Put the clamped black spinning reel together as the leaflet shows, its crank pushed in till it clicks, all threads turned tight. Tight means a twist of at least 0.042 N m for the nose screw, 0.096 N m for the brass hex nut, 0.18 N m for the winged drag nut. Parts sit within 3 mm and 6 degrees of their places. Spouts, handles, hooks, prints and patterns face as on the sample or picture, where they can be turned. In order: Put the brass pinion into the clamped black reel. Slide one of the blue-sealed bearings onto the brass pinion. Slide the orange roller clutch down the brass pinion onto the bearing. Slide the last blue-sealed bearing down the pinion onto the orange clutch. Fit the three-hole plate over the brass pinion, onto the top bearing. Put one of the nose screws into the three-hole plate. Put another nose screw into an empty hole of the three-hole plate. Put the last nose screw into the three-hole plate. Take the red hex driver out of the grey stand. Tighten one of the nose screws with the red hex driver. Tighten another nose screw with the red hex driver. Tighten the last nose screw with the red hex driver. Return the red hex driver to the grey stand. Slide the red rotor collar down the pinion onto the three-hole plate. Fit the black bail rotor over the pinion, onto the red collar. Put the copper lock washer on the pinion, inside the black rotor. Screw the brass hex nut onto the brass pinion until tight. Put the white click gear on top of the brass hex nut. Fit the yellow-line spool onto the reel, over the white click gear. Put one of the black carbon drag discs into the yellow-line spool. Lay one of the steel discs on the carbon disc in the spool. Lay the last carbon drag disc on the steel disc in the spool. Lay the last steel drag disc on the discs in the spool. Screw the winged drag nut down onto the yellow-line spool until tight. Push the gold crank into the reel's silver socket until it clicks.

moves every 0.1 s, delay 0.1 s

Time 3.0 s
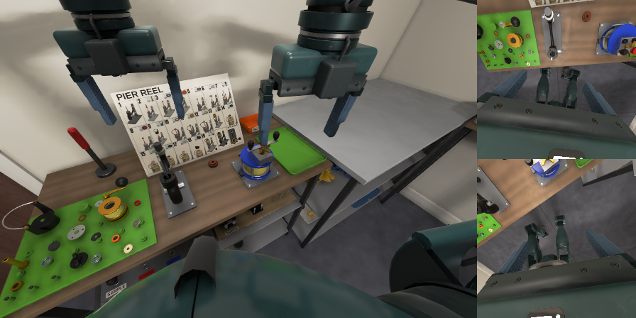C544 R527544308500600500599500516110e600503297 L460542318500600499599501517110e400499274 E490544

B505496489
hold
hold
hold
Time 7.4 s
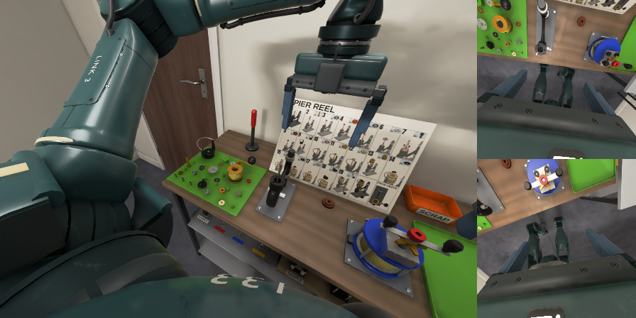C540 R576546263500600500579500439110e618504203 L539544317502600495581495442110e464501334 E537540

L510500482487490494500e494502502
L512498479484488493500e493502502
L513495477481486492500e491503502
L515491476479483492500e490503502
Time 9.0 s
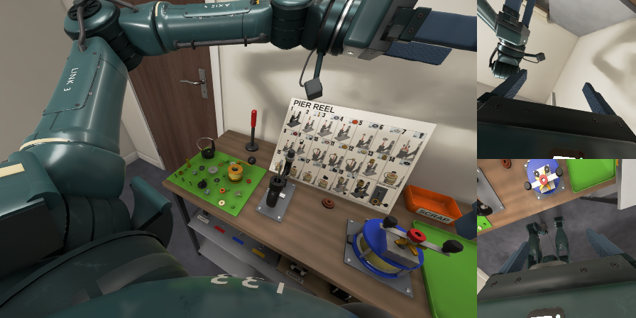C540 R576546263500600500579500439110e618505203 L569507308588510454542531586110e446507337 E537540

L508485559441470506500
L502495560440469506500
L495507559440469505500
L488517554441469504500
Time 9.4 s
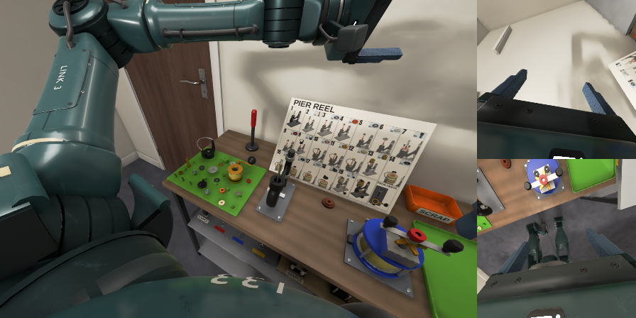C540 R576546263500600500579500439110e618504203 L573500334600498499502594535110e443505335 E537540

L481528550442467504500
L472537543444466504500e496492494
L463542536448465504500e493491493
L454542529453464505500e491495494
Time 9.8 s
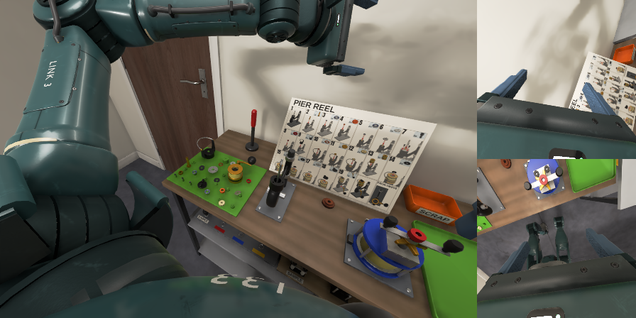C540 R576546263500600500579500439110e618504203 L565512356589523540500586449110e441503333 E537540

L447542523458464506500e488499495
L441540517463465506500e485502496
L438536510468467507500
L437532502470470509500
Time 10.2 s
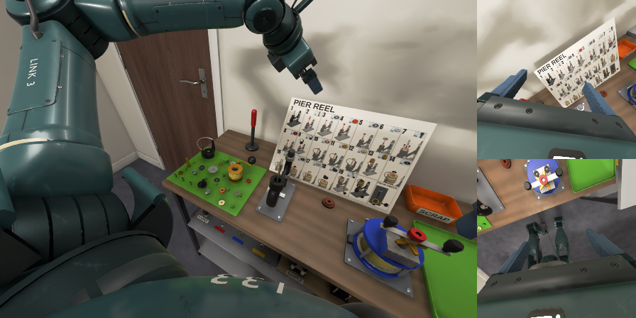C540 R576546263500600500579500439110e617504203 L542530366559561553535540415110e435502331 E537540

L440529495472473509500
L443525490475476509500
L447521487478479510500
L451517486480482510500
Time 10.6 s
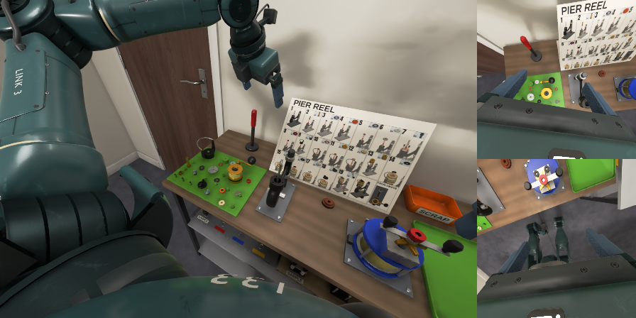C540 R576546263500600500579500439110e618505203 L516543365528587539566512426110e427506330 E537540

L454513486481485509500
L457511487484488508500
L461510490487491507500
L466509492489494505500
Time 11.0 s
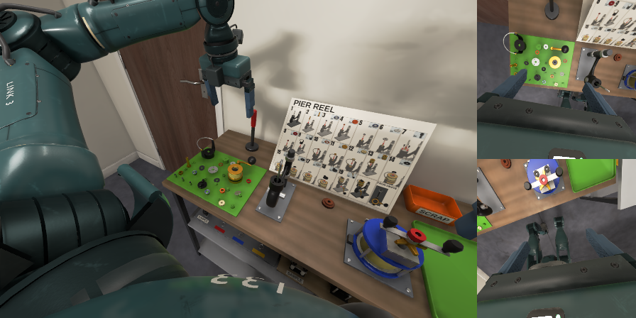C540 R576546263500600500579500439110e618505203 L495549359509598517581503442110e420512329 E537540

L472507494491496504500
L478506496493498503500
L484504497495499503500
L489503498496499502500
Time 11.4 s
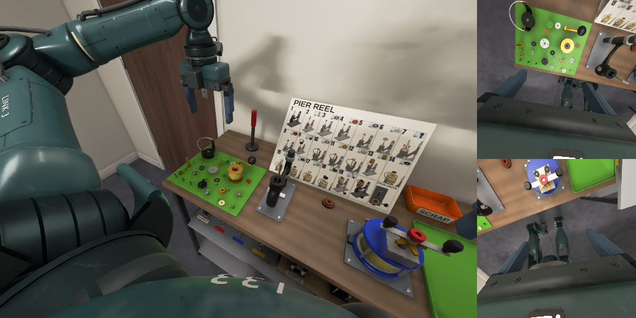C540 R576546263500600500579500439110e618505203 L482552356502600504585500447110e414518327 E537540

L494502499
hold
hold
L501502500
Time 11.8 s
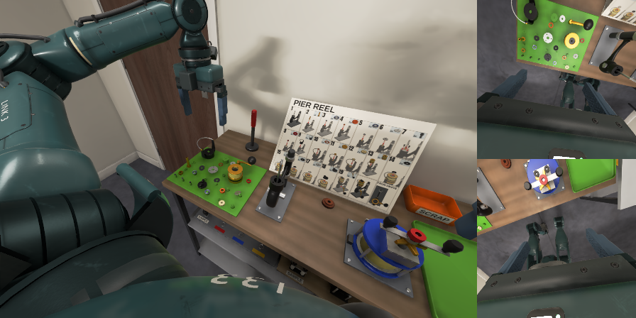C540 R576546263500600500579500439110e618505203 L479553355500600500585500448110e412520327 E537540

L501513500
L500525500
L500528501
L500524500
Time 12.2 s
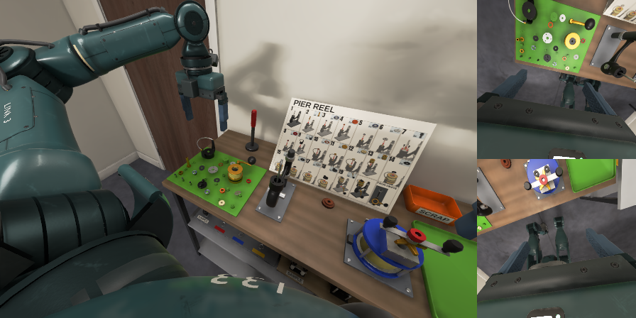C540 R576546263500600500579500439110e618504203 L479559355500600500585500448110e412522327 E537540

L500513500e498502499
L500504500
hold
hold
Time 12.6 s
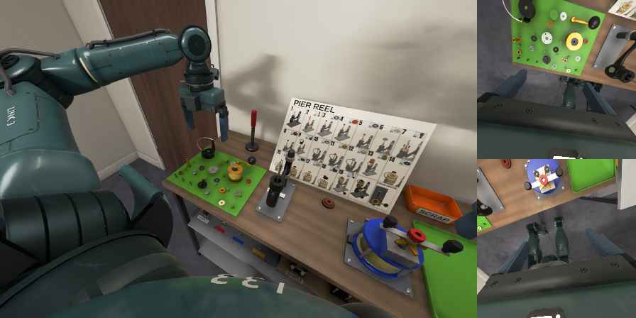C540 R576546263500600500579500439110e618505203 L479566355500600500585500448110e411524327 E537540

hold
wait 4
L492509507500500500460
L484518514500500500460
L477525520500499500460
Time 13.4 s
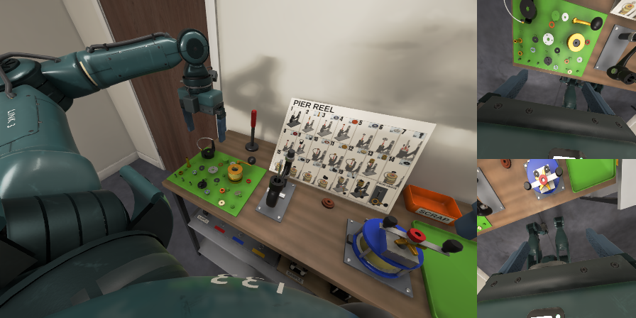C540 R576546263500600500579500439110e617505203 L477568357500600500585500448102e410525327 E537540

L473529524500500500460e489524495
L471531525500500501460e490523495
L471531525500500501460
L472531524500500500460
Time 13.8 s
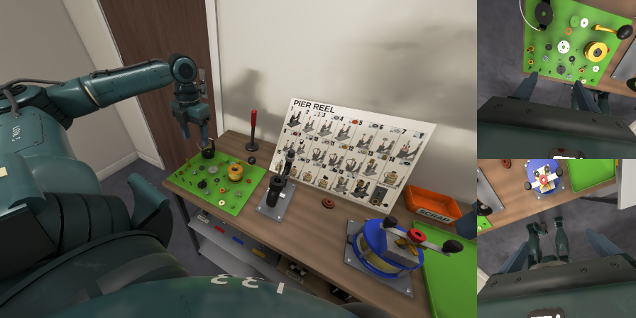C540 R576546263500600500579500439110e618505203 L465581368500600499586500448066e405535324 E537540

L472531524500500500460
L472530525
L473529523
L481526516
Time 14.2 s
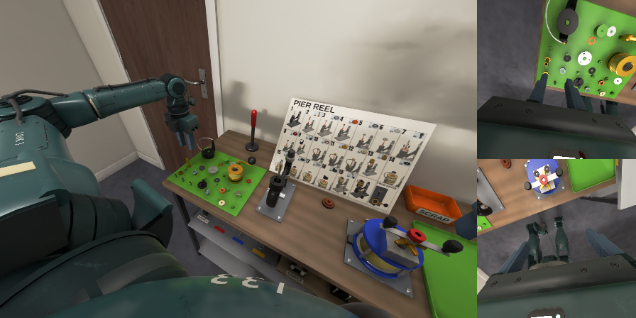C540 R576546263500600500579500439110e618505203 L453595379500600499585500448030e403539323 E537540

L491521508
L497511503
hold
hold
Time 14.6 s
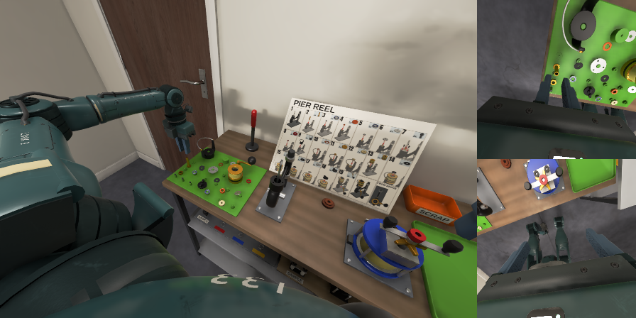C540 R576546263500600500579500439110e618505203 L449602382500600499585500448021e403540323 E537540

hold
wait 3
L500508500
L500516500
L500520500
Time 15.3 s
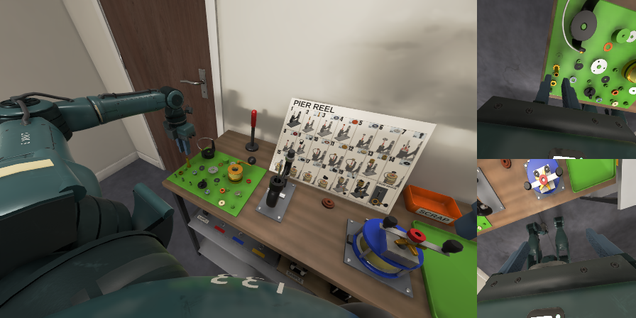C540 R576546263500600500579500439110e618505203 L449604382500600499585500448021e403540323 E537540

L501520501
L500518500
L500515500501500500500e501504502
L500511501e501504502
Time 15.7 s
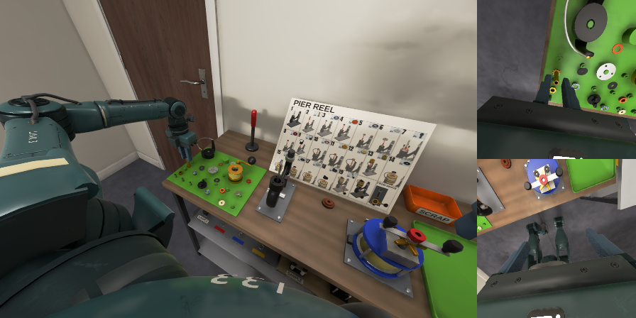C540 R576546263500600500579500439110e618504203 L449613382500600499586500448021e405540324 E537540

L500507500e501502502
L500503500e500500502
Le499500500
L500500500
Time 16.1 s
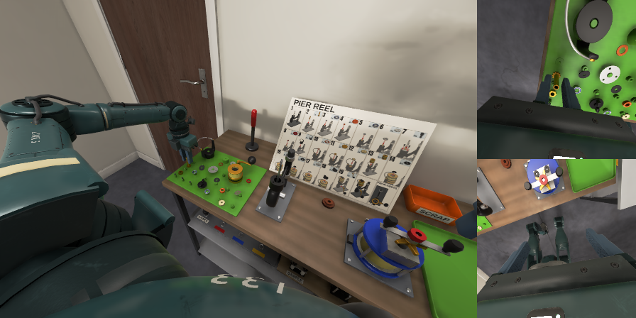C540 R576546263500600500579500439110e618504203 L449615382500600500585500448021e405541324 E537540

hold
hold
L500500500500500500478
hold
hold
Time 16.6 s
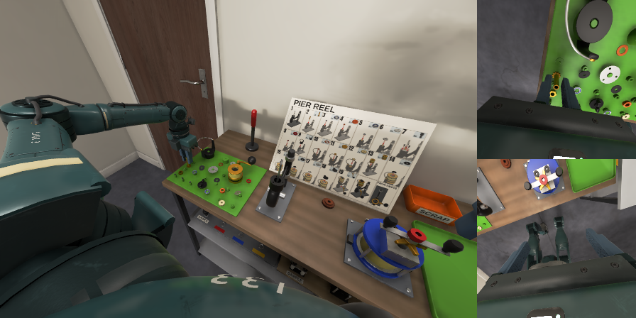C540 R576546263500600500579500439110e618504203 L449615382500600500585500448015e405541324 E537540

hold
hold
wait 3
L501486499
L505473497
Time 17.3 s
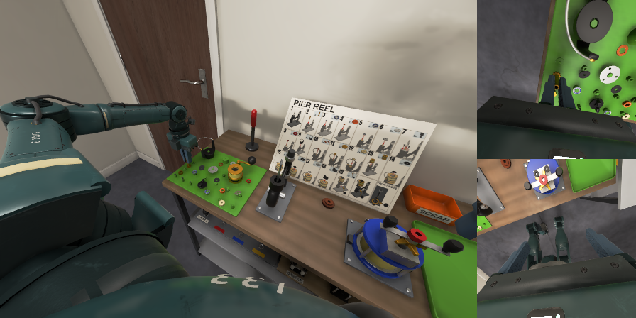C540 R576546263500600500579500439110e618504203 L449615382500600500585500448009e405541324 E537540

L518469489
L530472480
L537473476
L539474475
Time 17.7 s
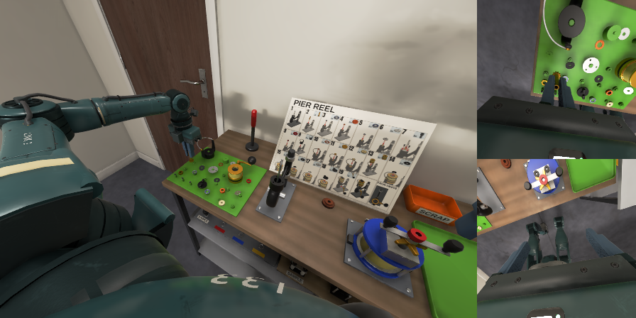C540 R576546263500600500579500439110e618504203 L456603377500600501586501448009e404540324 E537540

L539474475
L539474475
L539475475
L539475475
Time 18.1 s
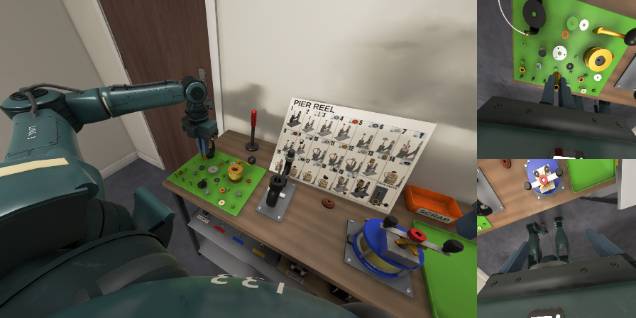C540 R576546263500600500579500439110e618504203 L473591366499600501586501448009e409536328 E537540

L539475475e523481514
L539474475e525478513
L539474475
L538475476
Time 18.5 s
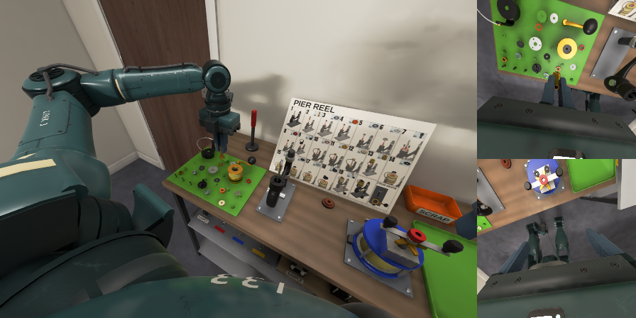C540 R576546263500600500579500439110e618504203 L491580355499600501586501448009e419528334 E537540

L539474475
L539474475
L539475475e536476505
L539475476e537475502
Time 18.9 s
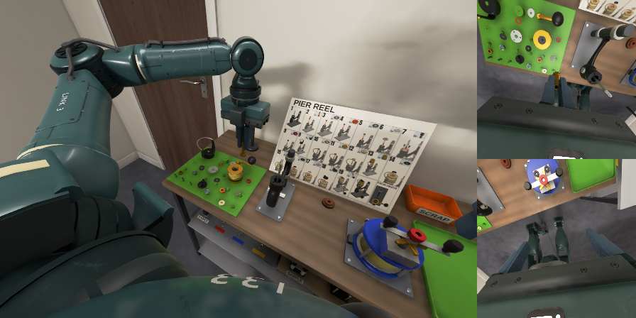C540 R576546263500600500579500439110e618504203 L508569344499600501586501448009e433520338 E537540

L538475476e538478501
L536477476e537481499
L528488482e529487498
L519498488
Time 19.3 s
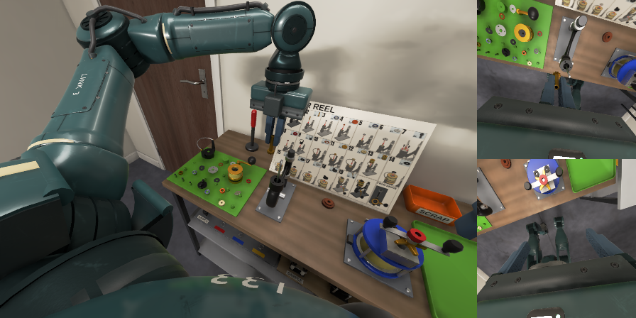C540 R576546263500600500579500439110e618504203 L524558333499600501586501448009e450510339 E537540

L509502495
hold
hold
hold
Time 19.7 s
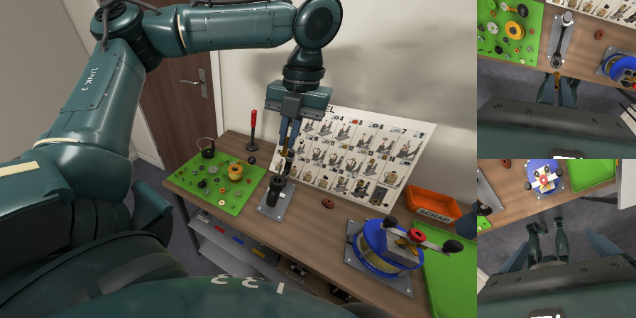C540 R576546263500600500579500439110e618504203 L529557329499600500586501448009e455508338 E537540

hold
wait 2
L499500500499500500500
L499501500499500501500
L500502500499500501500
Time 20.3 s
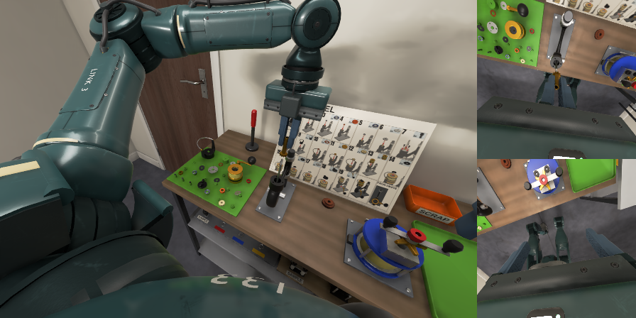C540 R576546263500600500579500439110e618504203 L529558330499600500586500448009e455508338 E537540

L500504500
L500505500
L500505500
L500505500
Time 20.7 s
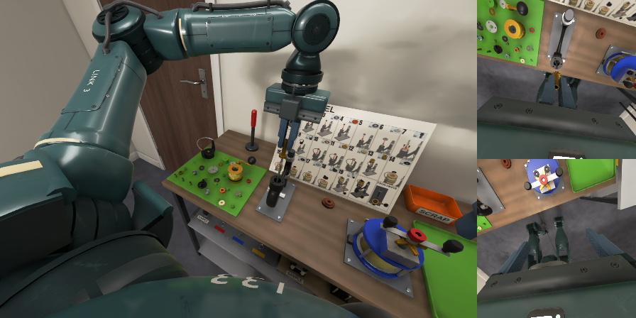C540 R576546263500600500579500439110e618504203 L529559329499600499586501448009e455509339 E537540

L500505500
L500505500
L500505500
L500504500
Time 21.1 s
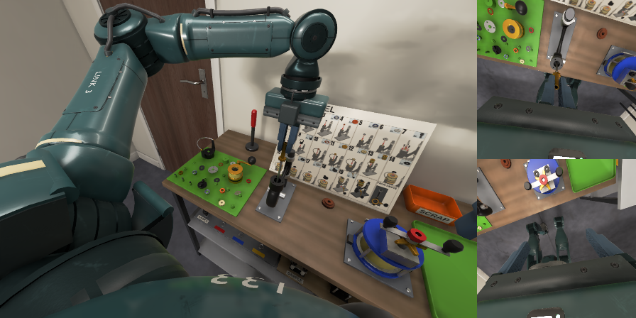C540 R576546263500600500579500439110e618504203 L529562330499600499586501448009e455510339 E537540

hold
hold
hold
L500506499
L500513499
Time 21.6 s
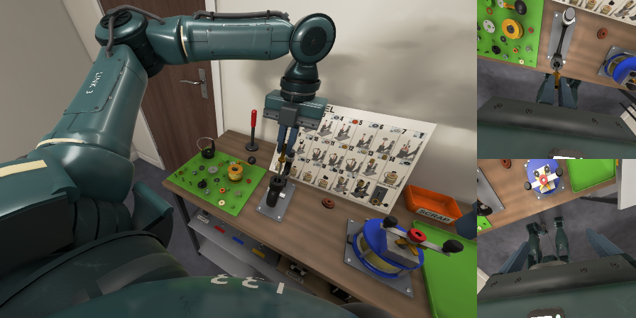C540 R576546263500600500579500439110e618504203 L529562330499600499586501448009e455510339 E537540

L500519500
L500522500
L500523500
L500523500e500508503
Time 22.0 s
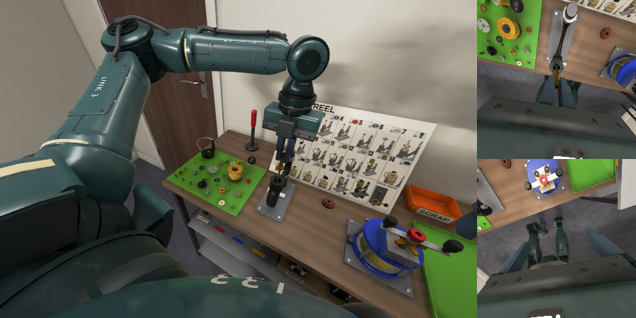C540 R576546263500600500579500439110e618504203 L529570329499600499586501448009e455514341 E537540

L500523500e500506502
L500523500e502506502
L500521500
L500517500
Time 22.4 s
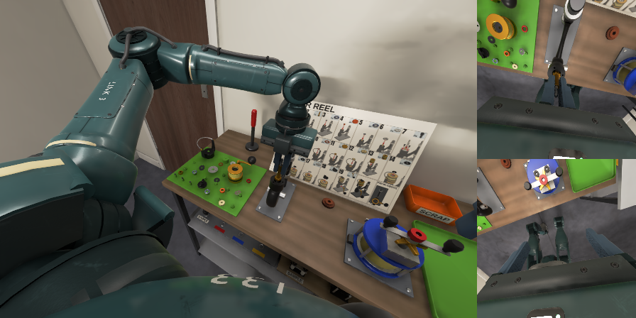C540 R576546263500600500579500439110e618504203 L529580329499600499585501448009e456517342 E537540

L500509500
L500503500
hold
hold
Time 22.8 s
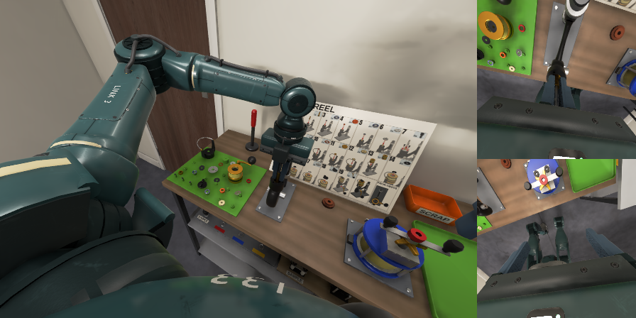C540 R576546263500600500579500439110e618504203 L529585329499600499586501448009e456519343 E537540

hold
L500500500
L500501500
L500503500
L500504500
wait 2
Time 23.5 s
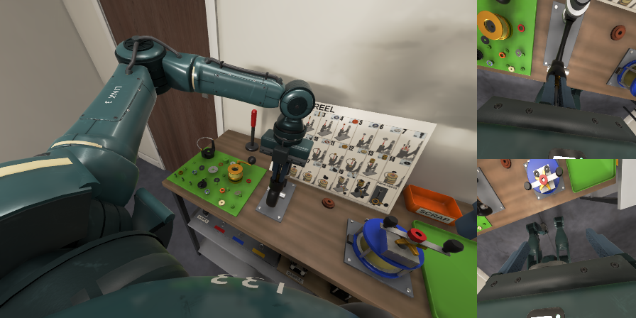C540 R576546263500600500579500439110e618504203 L529586329499600499586500448009e457519343 E537540

hold
L500500500500500499510
L500500500500500499508
hold
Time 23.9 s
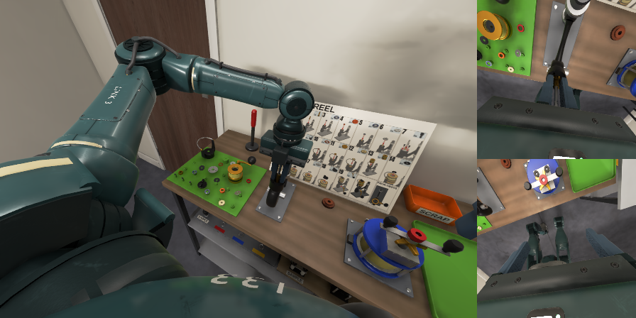C540 R576546263500600500579500439110e618504203 L529586329500600499586500448018e456519343 E537540

hold
L500492500
L500479500
L500467500
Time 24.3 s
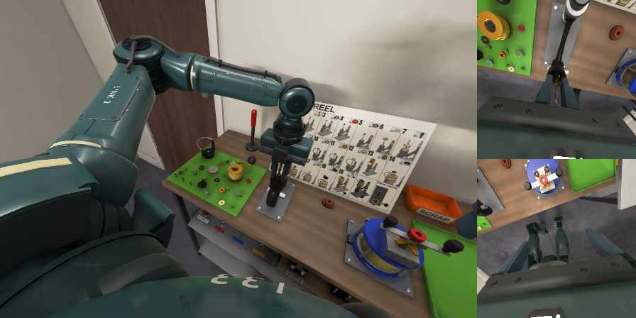C540 R576546263500600500579500439110e618504203 L529584329499600499586500448017e456519343 E537540

L500460499
L498458500e497482493
L495459501500498501500e495483493
L485478504500496501513e486493496
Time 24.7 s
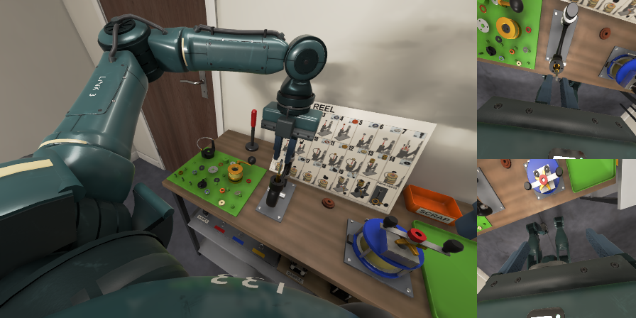C540 R576546263500600500579500439110e618504203 L528566329500600499586500448017e454513340 E537540

L472508508500495500500e471507499
L463529511500494500500
L460534512500494500500
L461534511500494500500
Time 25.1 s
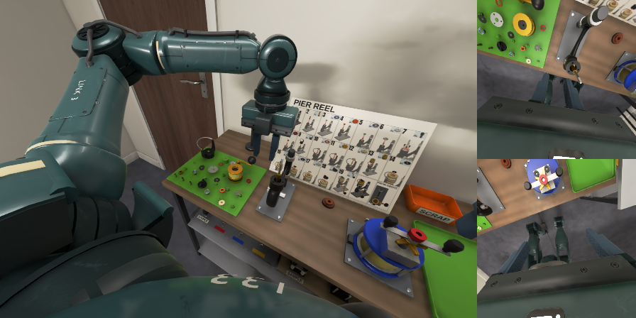C540 R576546263500600500579500439110e618504203 L516570333500600499590500456030e443514339 E537540

L462534510500494500500
L462533511501494501500
L461533511501494501500
L461533511500495500500
